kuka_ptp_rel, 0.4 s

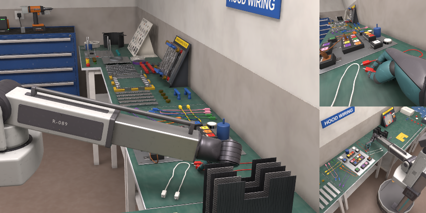R joints 14 78 232 52 -94 -51, 691 17 14, -51 45 -73, 66 75 0, 0, tips 16 41 122, 16 63 122, 7 32 72, -7 29 65, -17 31 57. Torso joints 593. Base. Camera 361 -1213 678, 14 94 -33, 99 -15 0

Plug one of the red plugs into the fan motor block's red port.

PTP_REL {A1 0.34, A2 0.53, A3 5.9, A4 -0.05, A5 -0.59, A6 0.21}
GRIP(0.6)
SET_thumb({thumb_x -0.2, thumb_y 2.2, thumb_z -1.6})
SET_index({index_x 0.1, index_y -1.3, index_z -1.1})
SET_middle({middle_x 0.0, middle_y 0.4, middle_z -1.1})
SET_ring({ring_x -0.7, ring_y -0.2, ring_z -1.1})
